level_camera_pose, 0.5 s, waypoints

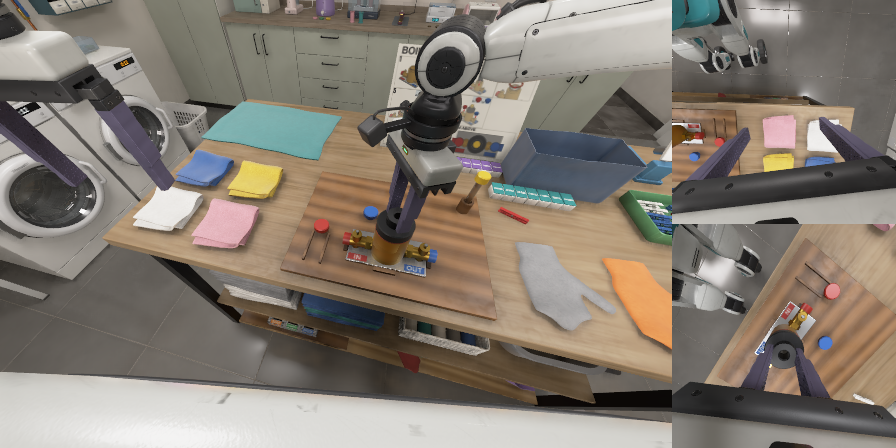R 120 344 285, 0 100 0, -22 0 97, 40. L -320 227 263, 0 100 0, -100 0 6, 128. Camera 489, 0 79 61, 100 0 0
R530586321500600500478500597040 L420557316500600500400500506128

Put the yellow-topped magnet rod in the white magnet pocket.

R530586321500600500480500598056
